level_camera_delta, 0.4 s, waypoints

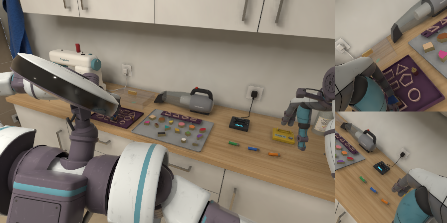R 437 389 595, 0 100 0, 16 0 99, 119, tips 21 -14 152, 30 130 154, 6 130 155. L -275 580 1011, 0 100 3, -39 3 -92, 7, tips 22 -40 153, 24 -78 154, 9 -56 78. Base. Camera 623, 1 48 88, 100 -3 0

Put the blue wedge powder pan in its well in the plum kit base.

R500500500 L500514500500500500493t502486496i502514496m500500500 B500500500
